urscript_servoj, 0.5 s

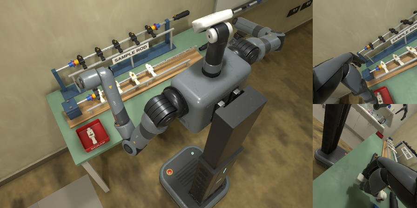R joints -6 69 -12 70 112 -78 -113, 329 -546 73, 0 0 -100, 10 99 0, 13, tips 16 32 123, 25 62 125, 6 60 124, -13 42 57. L joints 8 20 13 137 24 -109 8, 467 336 372, 0 0 -100, -100 0 0, 96, tips 17 13 122, 29 -106 123, 6 -107 125, -18 -107 121. Torso joints 834. Base. Camera -324 515 1390, 44 -30 -85, -63 -78 -4
servoj([-0.1035, 1.1964, -0.2122, 1.2237, 1.9521, -1.3616, -1.9717]) # right
rq_move(220) # right
set_thumb([0.016, 0.032, 0.123]) # right
set_index([0.025, 0.062, 0.125]) # right
set_middle([0.006, 0.060, 0.124]) # right
set_ring([-0.013, 0.042, 0.057]) # right
servoj([0.1440, 0.3570, 0.2230, 2.3857, 0.4167, -1.8941, 0.1464]) # left
rq_move(0) # left
set_thumb([0.017, 0.013, 0.122]) # left
set_index([0.029, -0.106, 0.123]) # left
set_middle([0.006, -0.107, 0.125]) # left
set_ring([-0.018, -0.107, 0.121]) # left
set_torso([0.834])
set_base([0.000, 0.000, 0.0000])

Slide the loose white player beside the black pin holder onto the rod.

servoj([0.3058, 1.0533, -0.3814, 0.9969, 1.8359, -1.4640, -1.8632]) # right
rq_move(254) # right
set_thumb([0.021, 0.063, 0.110]) # right
set_index([0.024, 0.045, 0.118]) # right
set_middle([0.006, 0.046, 0.118]) # right
set_ring([-0.013, 0.041, 0.058]) # right
servoj([0.1403, 0.3557, 0.2233, 2.3864, 0.4162, -1.8909, 0.1450]) # left
set_torso([0.835])
set_base([0.000, 0.000, 0.0005])
